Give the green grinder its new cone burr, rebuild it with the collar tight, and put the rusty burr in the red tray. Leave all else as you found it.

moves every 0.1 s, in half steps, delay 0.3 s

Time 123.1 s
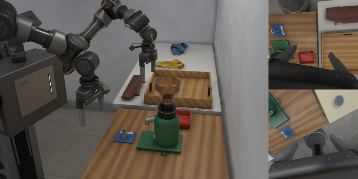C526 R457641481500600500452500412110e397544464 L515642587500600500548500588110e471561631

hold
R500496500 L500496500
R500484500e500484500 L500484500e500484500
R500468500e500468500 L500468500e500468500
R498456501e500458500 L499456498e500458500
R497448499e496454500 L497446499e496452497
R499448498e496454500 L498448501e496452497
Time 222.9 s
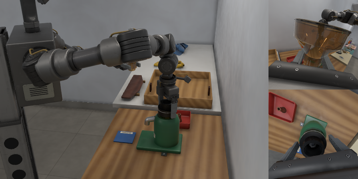C526 R532655515500600501548501412102e499567466 L498628587559500419419500441050e414647685

R500500500502380499500
R500500500502378499500
R499500498499378498500
R500500500499380498500e500496504
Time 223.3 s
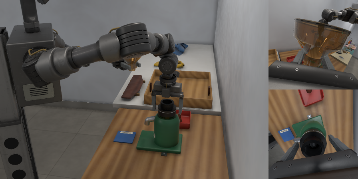C526 R532655515500600500598500482102e498563467 L498629587559500419419500441050e414647685

R498498501500380500500e503508496
R500500500502378499500
R500500500502378499500e501504497
R500500500499378498500
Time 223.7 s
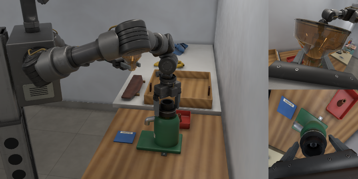C526 R532655515500600500576500565102e498561468 L498628587559500419419500441050e414647685

R500500500499378498500e500502500
R500498500502382499464
R500500500502420499500
R499500498500468500500
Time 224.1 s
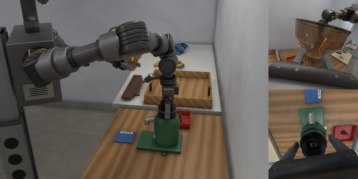C526 R532655515500600500495500600102e498562468 L498629587559500419419500441050e414647685

hold
R500498500500500500500
hold
R500498500500504500500
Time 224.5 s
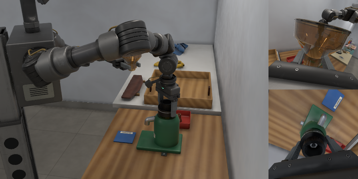C526 R532655515500600501450499587078e498562468 L498628587559500419419500441050e414647685

R500498500500540500500
R500498500500588500500
R500498500500614500500
R500498500500620500500
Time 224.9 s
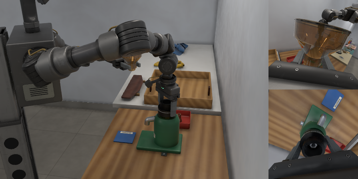C526 R532655515500600501454499589077e498562468 L498628587559500419419500441050e414647685

R502498499498622501500e504516495
R502498499499622503500e503506501
R501498497499622503500e499496503
R501498497498622501500
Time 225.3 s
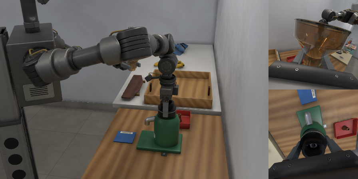C526 R532655515500600501533499594077e499566466 L498629587559500419419500441050e414647685

R501500497498622501500e499496503
R499500498499622503500e500494504
R499500498499622503500
R499500498499622503500e500496504
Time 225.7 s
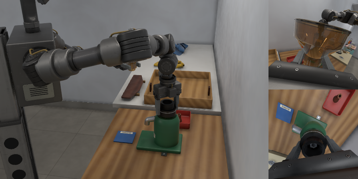C526 R532655515500600501594499533077e499567466 L498629587559500419419500441050e414647685

R499498498499608503500
R499498498502594504500
R499498498502576504500e500500500
R497498499502560504500e497488504
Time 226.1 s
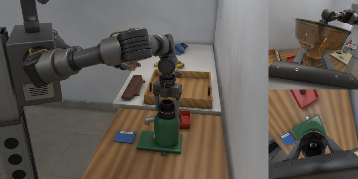C526 R532655515501600500585499448077e499567466 L498629587559500419419500441050e414647685

R497498499502544504500
R497498499502534504500
R497498499502526504500
R497498499503520501500
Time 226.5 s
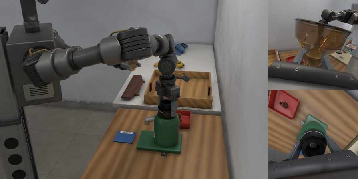C526 R532655515501600500548499412077e499566467 L498628587559500419419500441050e414647685

R497498499503518501500
R497498499503516501500
R497498499503516501500
R497498499503518501500
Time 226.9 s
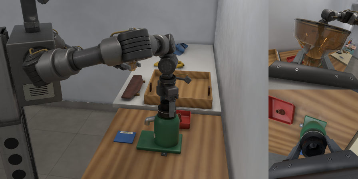C526 R532655515500600499531499405077e499567467 L498629587559500419419500441050e414647685

R500498500501518502500
R500498500501518502500e498496501
R502498499503514501500
hold
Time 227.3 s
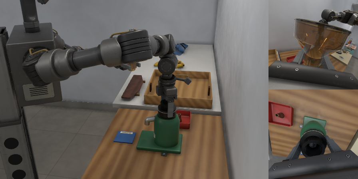C526 R531655515500600500521500402077e499568466 L498628587559500419419500441050e414647685

hold
R500498500500506500518
hold
hold
R500500500
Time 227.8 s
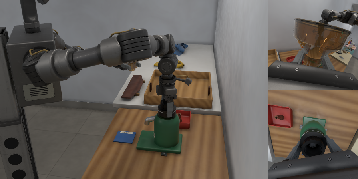C526 R532655515500600500516500401076e499567466 L498628587559500419419500441050e414647685

R500500500
R500480500
R500454500e488466500 L501500497
R497426499e479440503 L509498479
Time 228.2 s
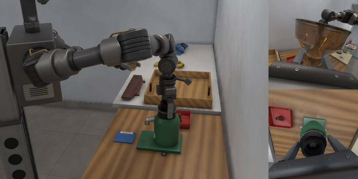C526 R532655515500600500514500401094e499567466 L498628587559500419419500441050e414647685

R492414498e476436502 L521498455
R478428489500498500500e474448485 L533498427
R460456476501494502500e468456470 L544498405
R436480462501490502500e462468448 L548498396
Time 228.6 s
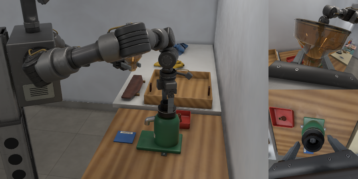C526 R532646514500600500514500401094e497560466 L499629585559500419419500441050e416648684

R416490455500490500500e462484430 L548496396
R405494451500490500500e461494423 L547496397
R404494452500488500500 L547496397
R404496452500488500500 L548498399
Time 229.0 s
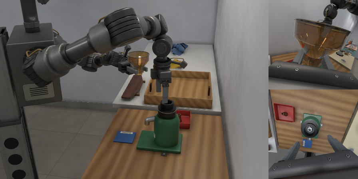C526 R523635510500600501518501402094e490551460 L508628567559500419419500441050e430652669

R405496451499488503500 L550498400
R408496452499488503500e453502439 L549498398
R412496455499488503500e446490443 L549496398
R431496465e453488460 L548498399
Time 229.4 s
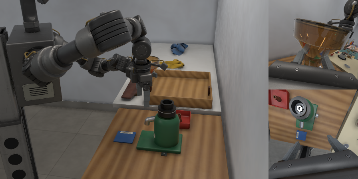C526 R503634500501600501526500403094e481550443 L518628545559500419419500441050e443652649

R455496479500496500500 L549496401
R479498491 L542510418
R495500498499498503500 L535522438
L520530466
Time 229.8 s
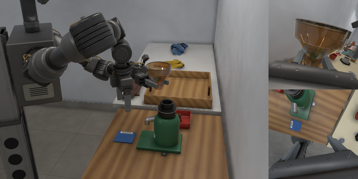C526 R486633490500600501533500406094e471550432 L529627523559500419419500441050e453648628

L507530487
L500520500
hold
hold
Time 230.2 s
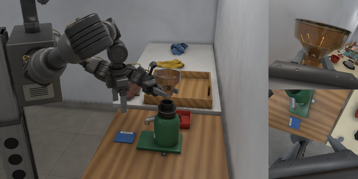C526 R483633489499600500534501406094e469550430 L536631509559500419419500441050e456644613

L501500502
R500500500
L499500503
L502504504
L501508502
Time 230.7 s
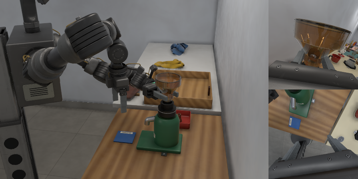C526 R483633489499600500534500406094e469550431 L536634508559500419419500441050e455646612

L501510502
L500510500
L500508500
L498508501
